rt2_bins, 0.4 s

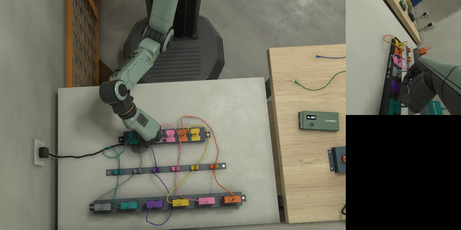R 586 -145 898, 35 -17 -92, 47 88 2, 0, tips 21 48 129, 26 64 126, 8 53 79, -14 51 70. Base. Camera 780 -59 2269, -20 1 -98, 6 100 0

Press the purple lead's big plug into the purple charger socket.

0 128 128 129 128 128 128 230 127 111 133 126 143 132 128 128 133 128 126 135 128 128 128
